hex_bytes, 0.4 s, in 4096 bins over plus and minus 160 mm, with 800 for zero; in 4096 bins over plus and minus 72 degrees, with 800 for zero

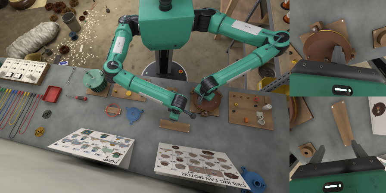R 88 876 232, 0 100 0, -38 0 -93, 80. L 266 924 346, 0 100 -1, -74 1 67, 0. Base. Camera 1810, -11 92 38, 99 12 0

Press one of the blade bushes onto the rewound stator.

80680D80B8008008004588047F1707800800800FFE800800800
